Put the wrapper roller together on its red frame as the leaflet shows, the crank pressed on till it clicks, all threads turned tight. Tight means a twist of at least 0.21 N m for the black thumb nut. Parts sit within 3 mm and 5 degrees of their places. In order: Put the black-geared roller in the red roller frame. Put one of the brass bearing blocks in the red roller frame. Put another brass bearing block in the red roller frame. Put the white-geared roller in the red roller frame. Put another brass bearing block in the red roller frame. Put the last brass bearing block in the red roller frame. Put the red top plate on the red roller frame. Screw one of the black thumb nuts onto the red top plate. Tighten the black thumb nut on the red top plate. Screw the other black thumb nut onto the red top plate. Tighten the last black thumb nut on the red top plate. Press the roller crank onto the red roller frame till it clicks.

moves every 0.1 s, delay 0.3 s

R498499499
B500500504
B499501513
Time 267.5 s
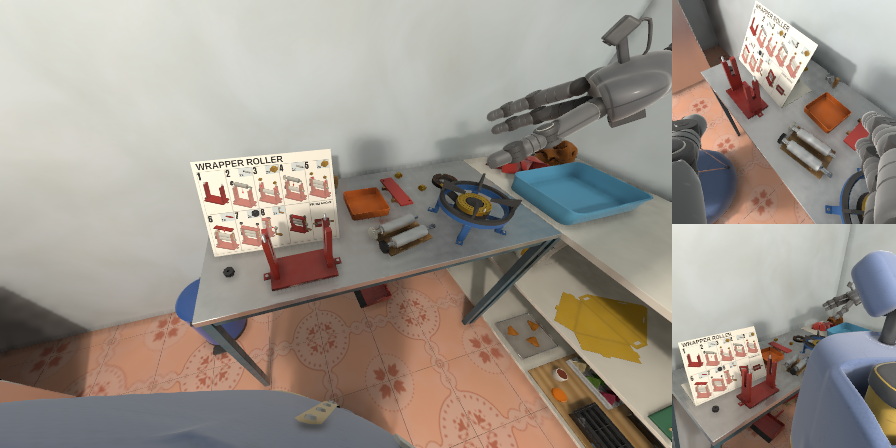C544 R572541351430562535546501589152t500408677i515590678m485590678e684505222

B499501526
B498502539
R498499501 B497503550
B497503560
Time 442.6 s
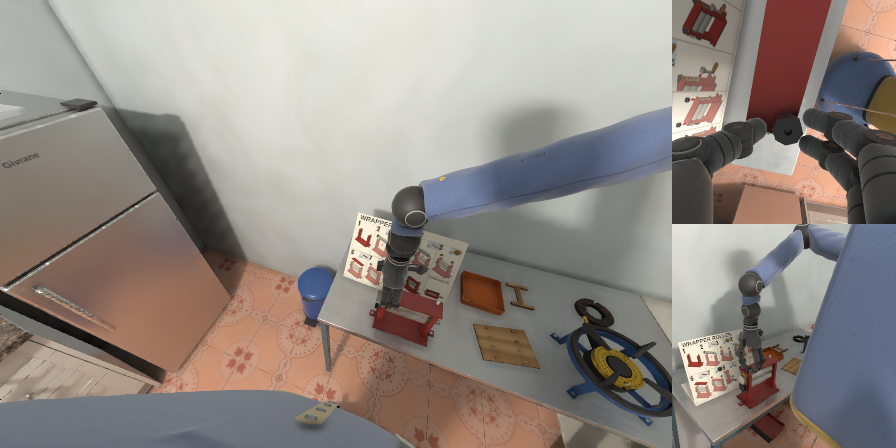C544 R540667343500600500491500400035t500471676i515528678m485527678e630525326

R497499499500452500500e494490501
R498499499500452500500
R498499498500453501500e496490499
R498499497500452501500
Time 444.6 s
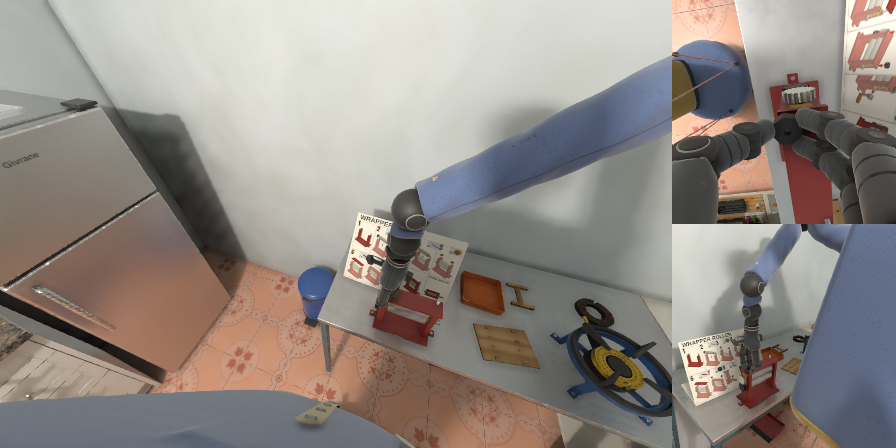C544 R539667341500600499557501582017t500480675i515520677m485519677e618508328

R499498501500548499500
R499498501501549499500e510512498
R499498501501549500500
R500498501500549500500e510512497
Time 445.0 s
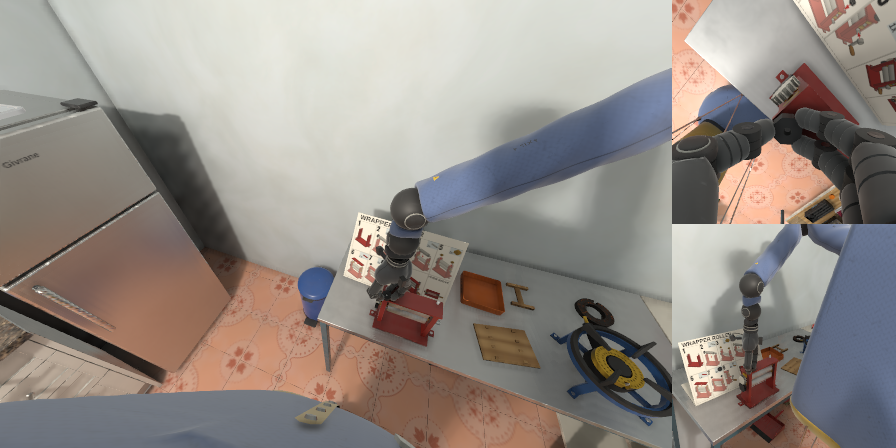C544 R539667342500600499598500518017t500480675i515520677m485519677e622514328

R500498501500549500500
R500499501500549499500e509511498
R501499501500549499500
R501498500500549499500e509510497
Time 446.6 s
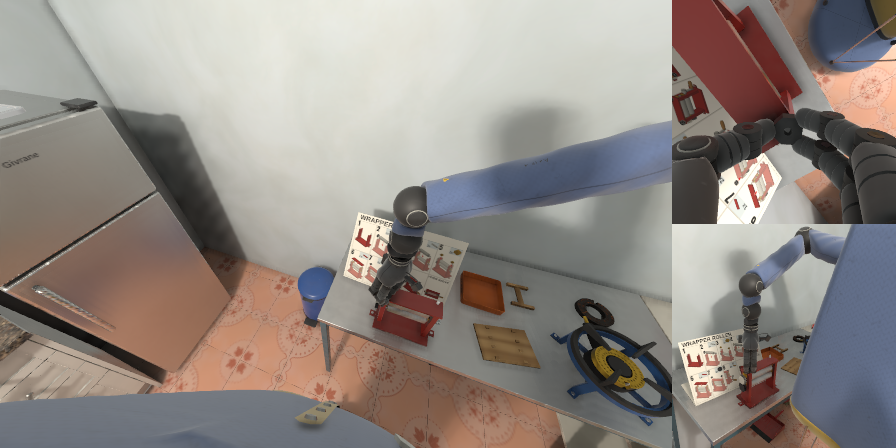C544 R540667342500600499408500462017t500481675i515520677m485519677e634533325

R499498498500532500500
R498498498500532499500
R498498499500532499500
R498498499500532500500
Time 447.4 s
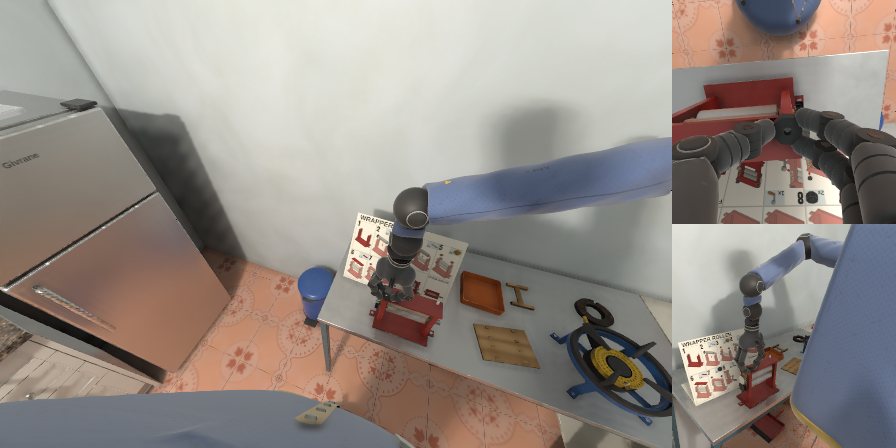C544 R540668341499600500419500558017t500480675i515520677m485519677e637539324

hold
hold
hold
hold
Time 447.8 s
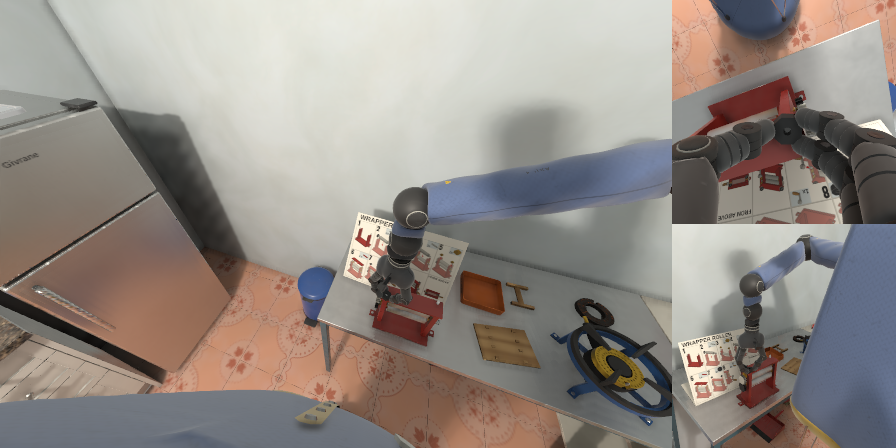C544 R540667341500600500424500565017t500480675i515520677m485519677e637539324

Rt500519492i500484494m500485494
Rt500505499i500496499m500496499
Rt500499500i500501500m500501500
Rt500498500i500502500m500502500
Rt500497500i500503500m500503500
Rt500495500i500505500m500506500
R498499499t500492500i500507500m500508500
R498499499i500508500
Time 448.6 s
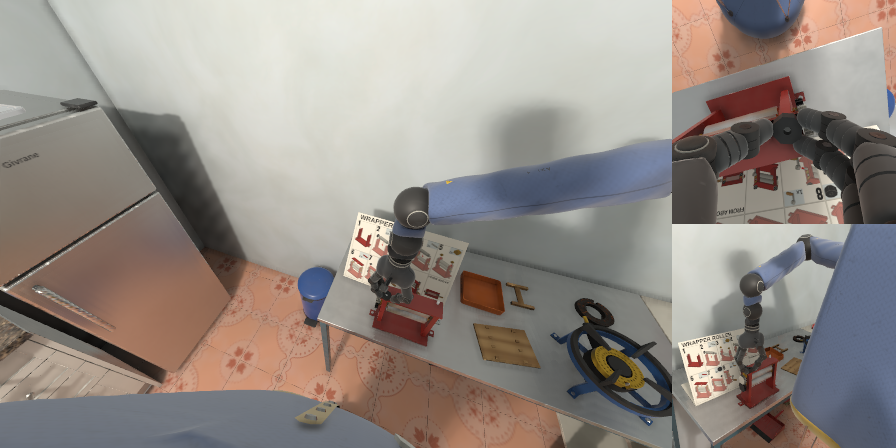C544 R540667342500600500424500565022t500478676i515523678m485521677e637539324

Ri500504500
Rt500498501i500501501m500502501
hold
Ri500499500
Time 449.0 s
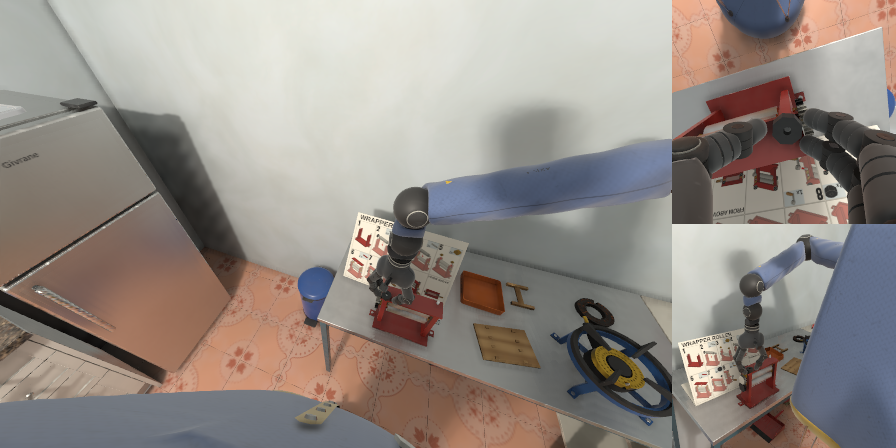C544 R540667341500600500424500565039t500469676i515531678m485530678e636539324

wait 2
R499494499
R499488499
R498480499
R498472500t500499500i500501500e504479494
R499462502e503472492
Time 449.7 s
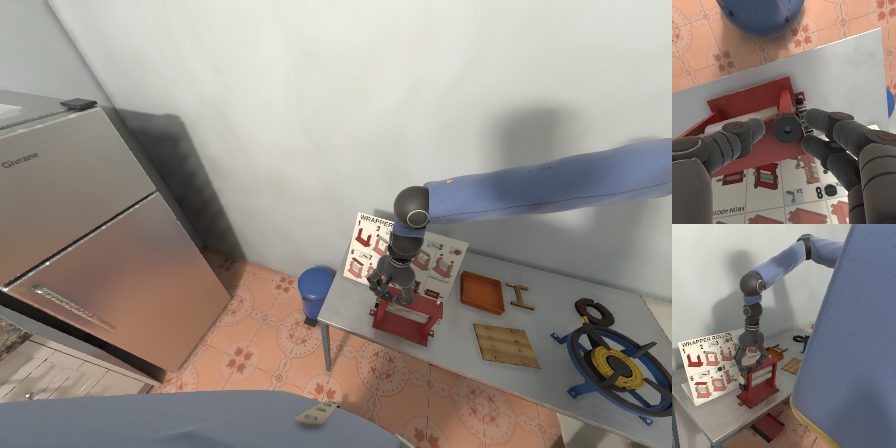C544 R540665341500600500424500565039t500469677i515530678m485530678e637537323

R499456505500499500500e503469490
R499456514503492500500m500501500e505467488
R499461523506484500500
R500471528510475499500
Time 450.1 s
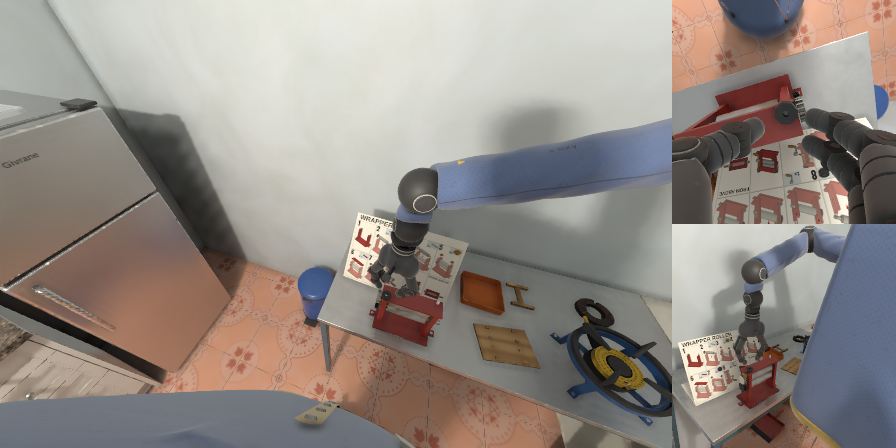C544 R540652342500600500424500565040t500468677i515530678m485530678e637529322

R500479531513468498500
R500484532513465496500e504488492
R500486534512464494500e501487494
R499489536510464492500
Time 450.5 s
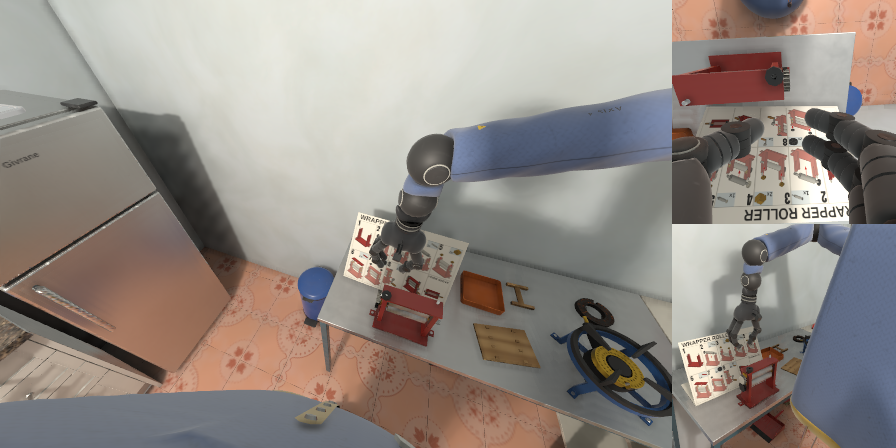C544 R541637355498599514406494533040t500468677i515530678m485531678e639515316

R499491537507463491500
R500491538505463490500
R500492539503463489500e491492504
R500492539502463489500e486489506
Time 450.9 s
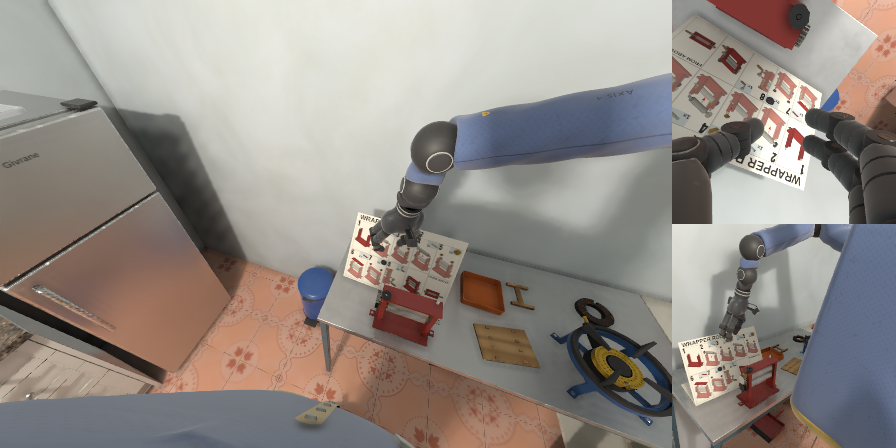C544 R541632369497597526401501485040t500468677i515530678m485531678e638511316

R499491539502463489500
R499491537502463489500
R499491538502463489500e485491507
R500491538502464489500e482489508
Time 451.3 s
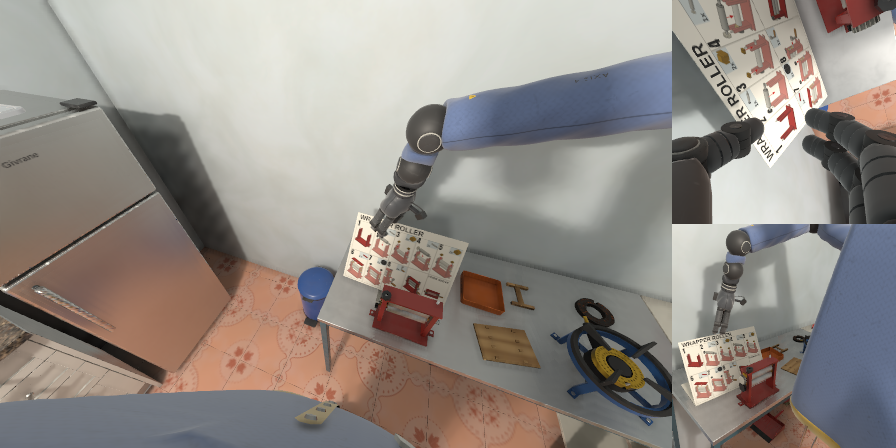C544 R542629389498596527431518430040t500468677i515530678m485531678e632506318

R500492538501464489500e481490508
R499492539501463489500e478490509
R499493539500463490500e475491511
R500495538497464490500
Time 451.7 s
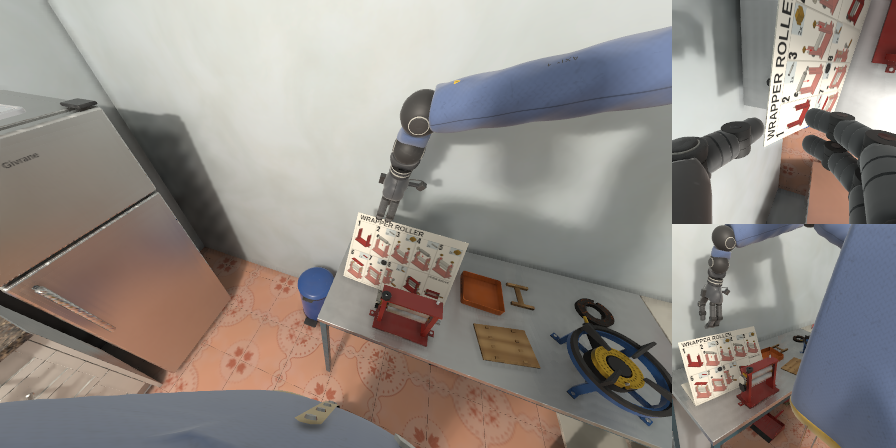C544 R542626404498596528475526407040t500468677i515530678m485531678e626502321

R500500538495463491500
R499508537492463492500
R499515534490464493500
R498522528489465495500e444514527
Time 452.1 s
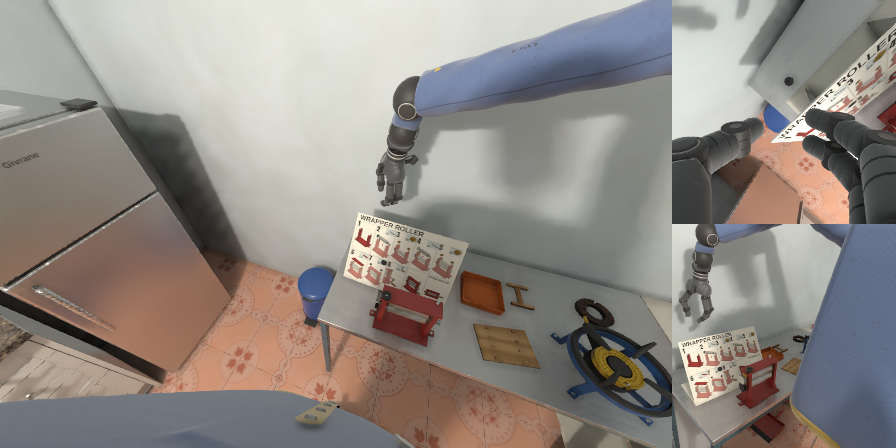C544 R543624421498597523533522408040t500468677i515530678m485531678e614497326

R499528522489467496500e445523526
R499537515493478498500e468541524
R499547508497490499500e492557521
R501553502e501555516
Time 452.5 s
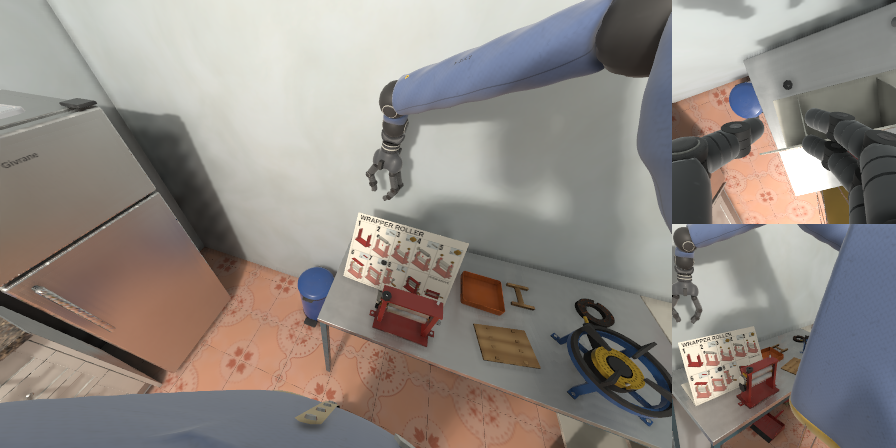C544 R543632434499600505577504437040t500468677i515530678m485531678e592500336

R500554499e503552512
R499553498501500500500e503553510
R498553498
R497553499
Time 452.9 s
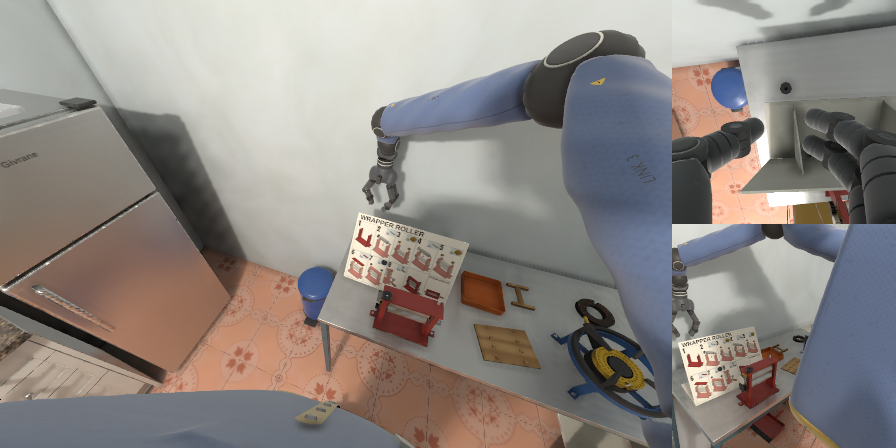C544 R543657438500600499586500449040t500468677i515530678m485531678e585525345

R498552500e495550506
R499553499e494553504
R500552498e491549504
R499542499e491543501
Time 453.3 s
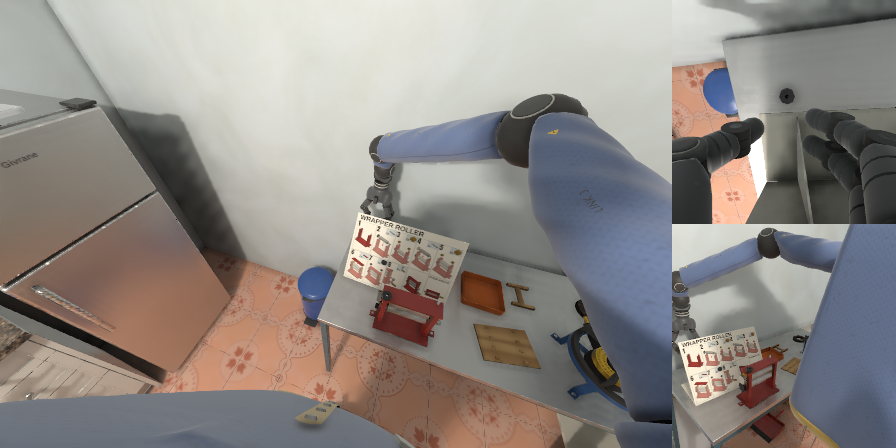C544 R543680438500600499586500449040t500468677i515530678m485531678e585544348

R499529499e494535499
R499513499e495521500
Re496510500
R499499498
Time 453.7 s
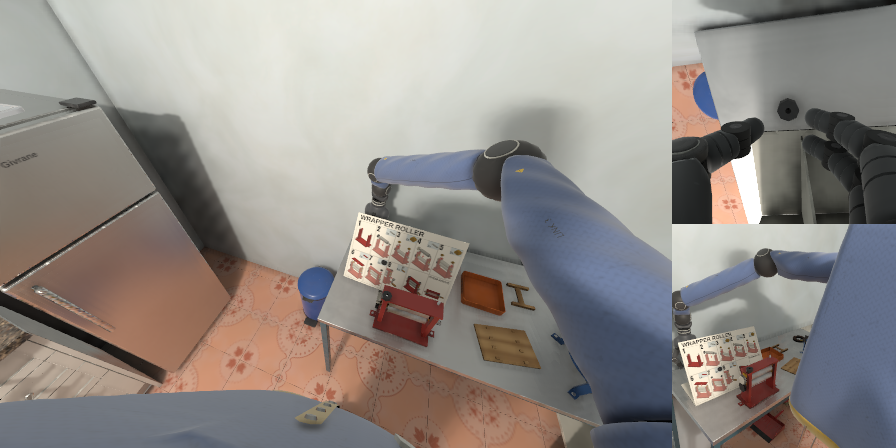C544 R543699438500600499586500449040t500468677i515530678m485531678e583561348

hold
hold
hold
hold
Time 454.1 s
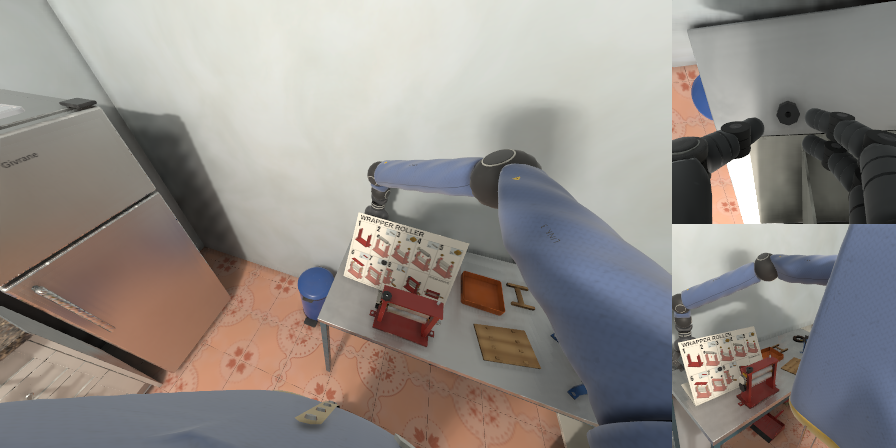C544 R543701438500600500586500449040t500468677i515530678m485531678e583563348

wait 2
R500500499500495500500
R500502499500490500500
R499504499500486500500e493507500
R499505499500484500500e494512500
R500506499500483500500e494510499
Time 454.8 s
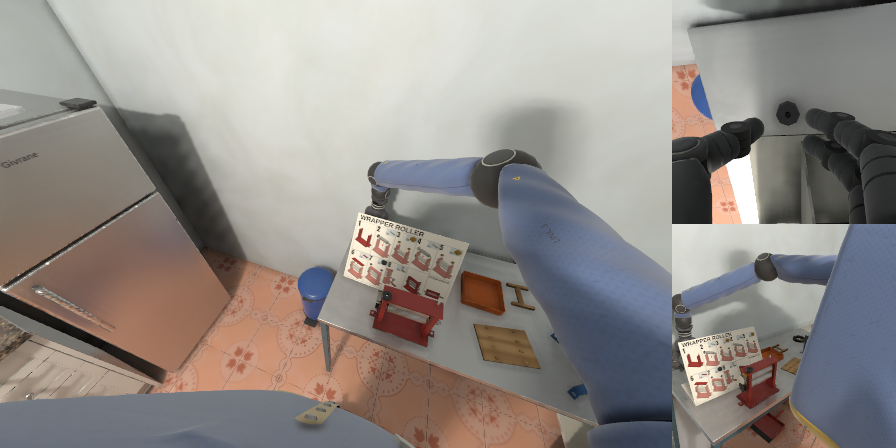C544 R544701438500600500588500452040t500468677i515530678m485531678e583563348

R500505500501483500500e495511501
R499504500501483500500e495512501
R499506499500484500500e492511500
R499510499500489500500
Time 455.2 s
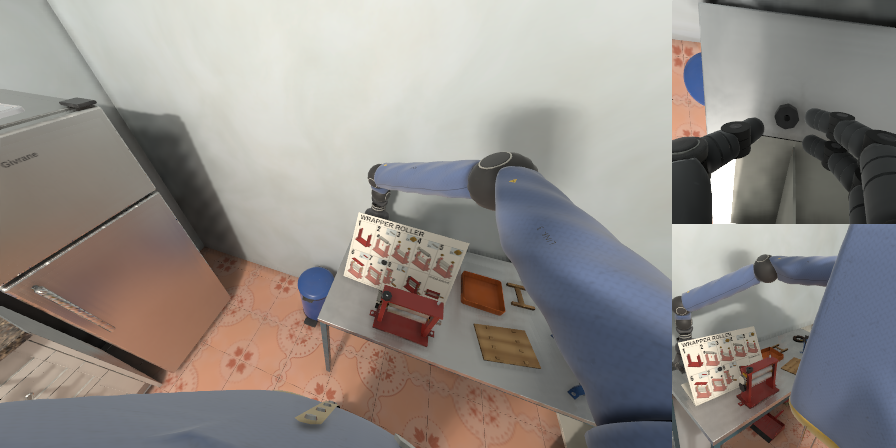C544 R544704438500600500597500477040t500468677i515530678m485531678e582565348

R499514498500494500500t500501500m500499500
R499513498500497499500t500506498i500496499m500495499
R500508500t500503500i500498500m500497500
R499504499t500507498i500495499m500494498
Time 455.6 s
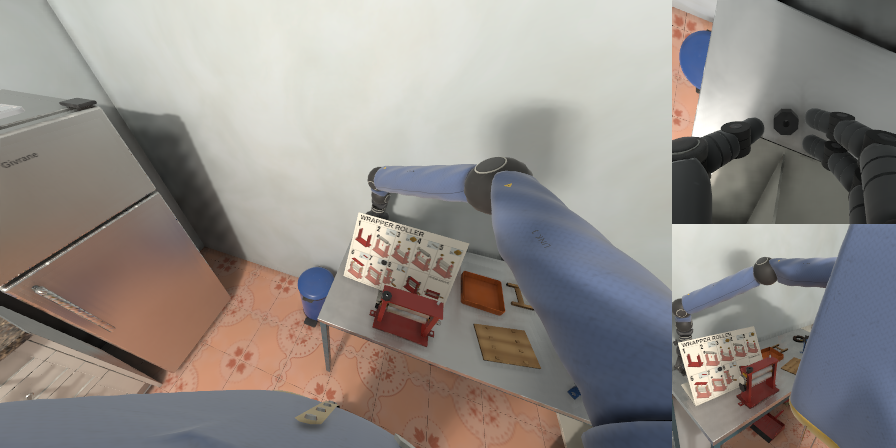C544 R544708438499600500600501497040t500468677i515530678m485531678e581569348

Rt500499501i500500501m500500501
Rm500501500
Rt500502501i500497501m500498501
Rt500510500i500489500m500490500
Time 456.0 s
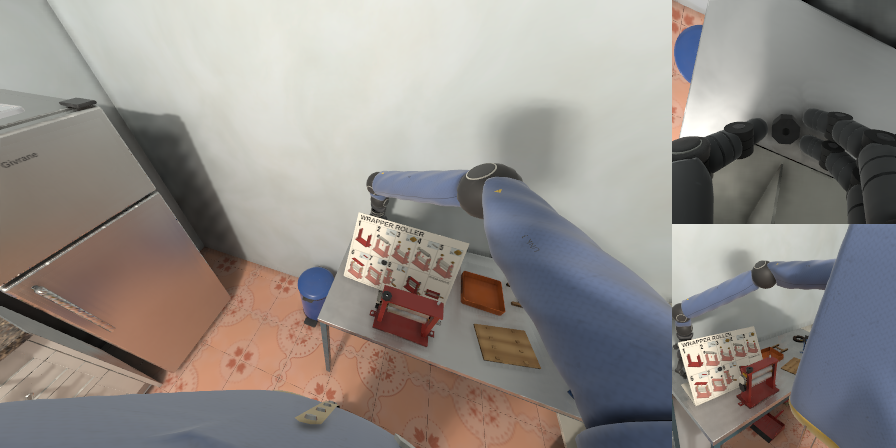C544 R544712438500600500600500498031t500473676i515527677m485526677e579571348

Rt500508497i500494498m500493498
Rt500502500i500497500m500497500
Rt500504499i500497499m500496499
Rt500516494i500487496m500487496
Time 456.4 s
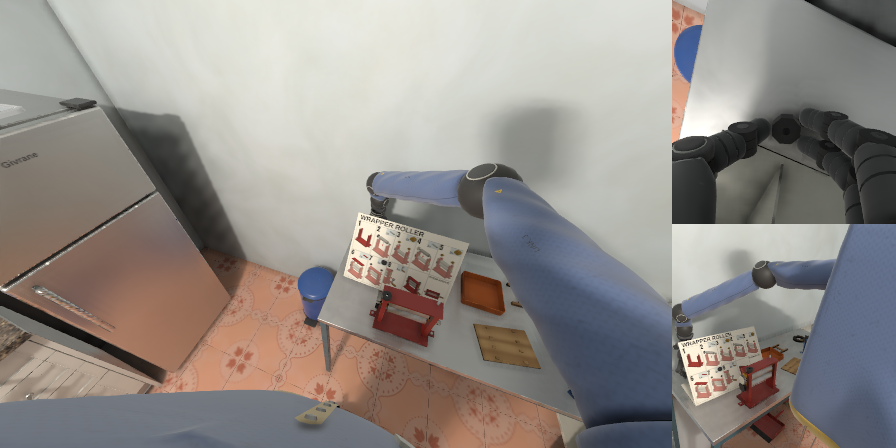C544 R544712438500600500600500498023t500477677i515522678m485523678e579571348

Rt500528487i500478491m500477491
Rt500532484i500475490m500474489
Ri500476490
Rt500525488i500480492m500478491
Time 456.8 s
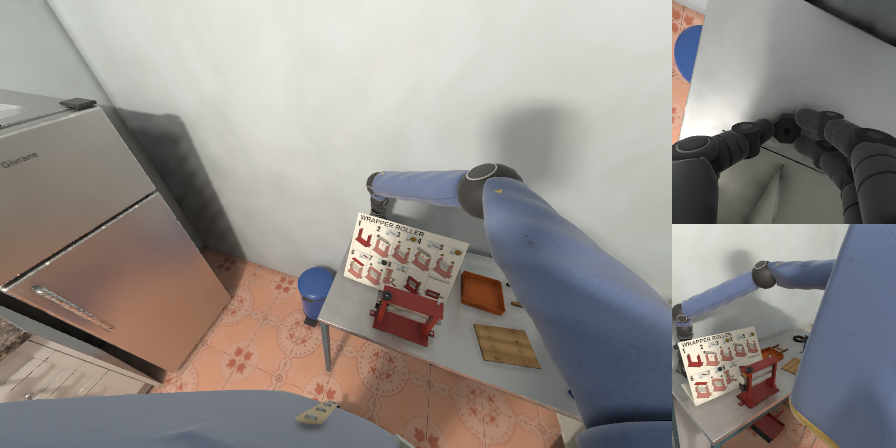C544 R544712438500600500600500498018t500480675i515519677m485521678e579571348

Rt500521491i500483494m500482493
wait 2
R500487499
R499473499
R500459499t500523490i500482493m500480493
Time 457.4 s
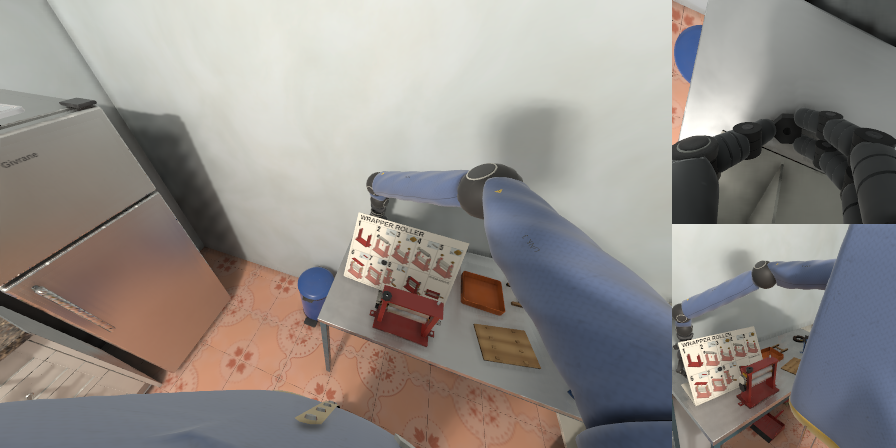C544 R544712438500600500600500498017t500480676i515519677m485521678e579571348

R500449499t500521491i500483493m500482493
R499444499t500523490i500482493m500481493
R499444499t500526488i500479492m500478491
R499444499t500529486i500477490m500476490
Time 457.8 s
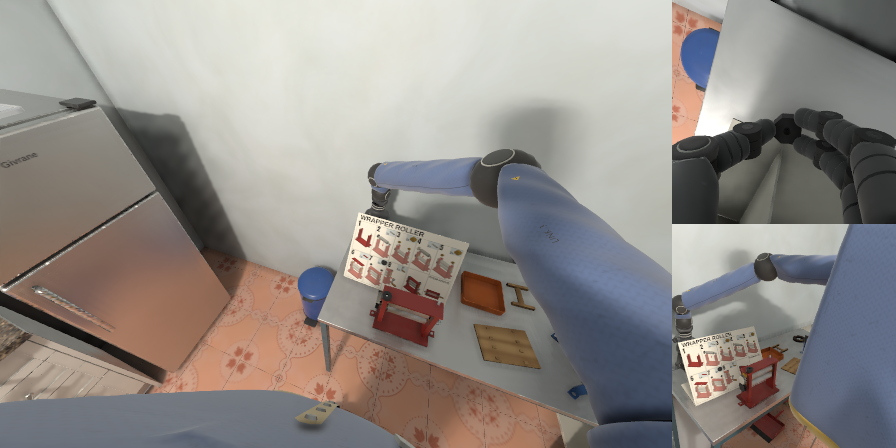C544 R544699438500600500600500498017t500480676i515519677m485521678e583563348

R498444500t500530485i500476490m500474489
R499445499
R499445498
R500445496500500500500
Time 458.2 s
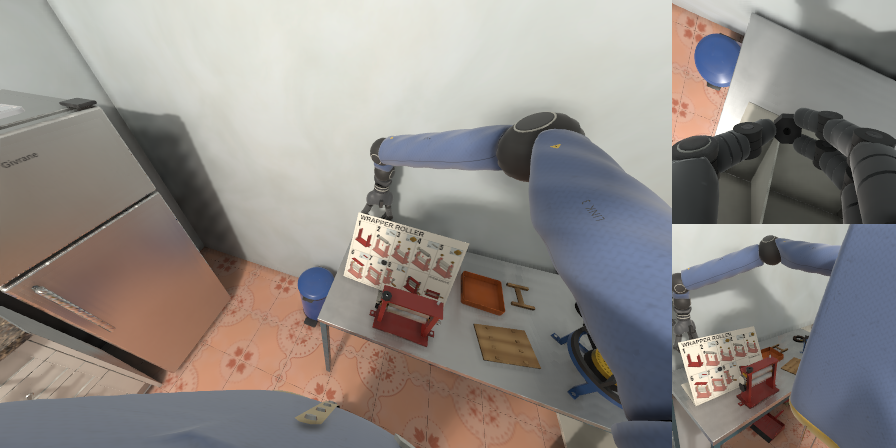C544 R544672438500600501600500498017t500480675i515519677m485521678e589542347

R501447492502499500500
R504455485507498500500
R507462477513497500500
R511472468517496500500t500527487i500478491m500477491
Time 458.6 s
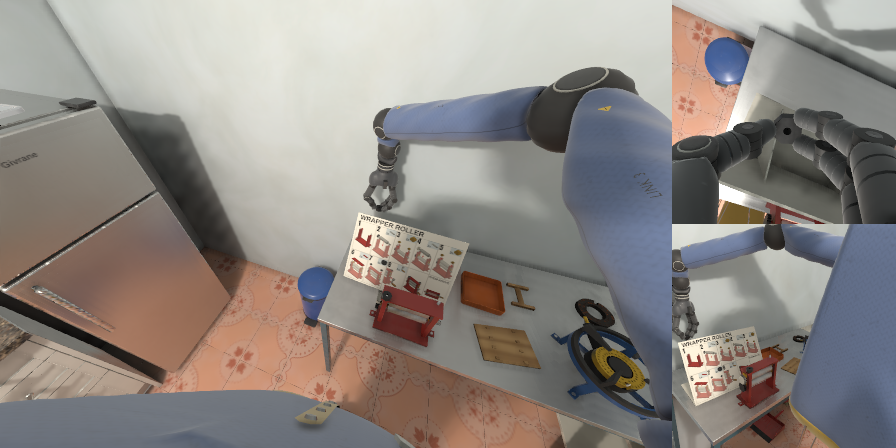C544 R545648436500600502600500499017t500480675i515519677m485521678e595525343

R512481460517496499500t500529485i500476489m500475489
R513492454516496499500
R513500451516495498500t500526488i500479491m500477491
R514506448514495497500t500521491i500483493m500482493
